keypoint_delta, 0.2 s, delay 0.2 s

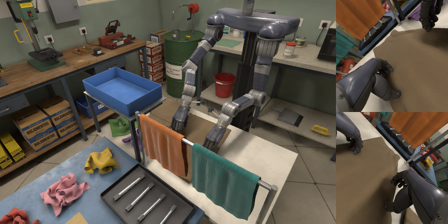R 51 797 921, -2 100 -2, -49 -2 -87, 60, tips 15 9 124, 21 84 125, 4 85 125, -13 85 121, -27 87 109. L 202 826 794, -2 100 -1, 74 3 67, 59, tips 16 -9 125, 21 -84 125, 4 -84 125, -12 -84 121, -28 -87 109. Base. Camera 845, -3 58 81, 100 5 0

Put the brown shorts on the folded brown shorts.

R500500500502500503498500496t500500500i500500500r500500500l500500500 L505501496504500502497500496t498501499i500500500m499499500r500500500l500500500 B500500500
